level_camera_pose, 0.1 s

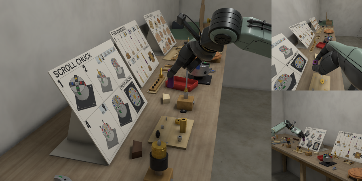R 115 273 817, -57 79 23, 37 0 93, 4, tips 19 41 148, 21 73 150, 8 54 76, -14 51 67. Base. Camera 468, -1 38 92, 100 2 0
R529568454443579523537500593004t500500500i500500500m500500500r500500500 B500500500

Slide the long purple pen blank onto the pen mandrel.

R534559463442578523536499593000t502517494i503484494
